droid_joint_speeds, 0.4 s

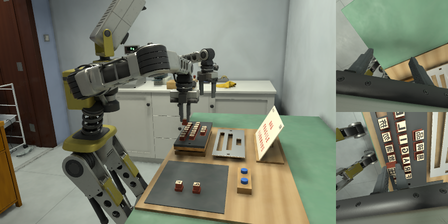R joints 107 20 -104 106 -76 79 -2, 377 -27 126, -1 -1 -100, 100 -8 -1, 16. L joints 86 60 -75 96 89 -102 80, 455 323 153, 0 0 -100, 70 -71 0, 80. Torso joints 377. Base. Camera 505 -1027 448, -19 94 -28, 98 18 -5

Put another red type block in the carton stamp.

[-0.12, -0.71, 0.09, -0.69, 0.04, 0.05, 0.05, 0.94, 0.00, 0.00, 0.00, 0.00, 0.00, 0.00, 0.00, 0.27, 0.000, 0.000, 0.000, 0.000]
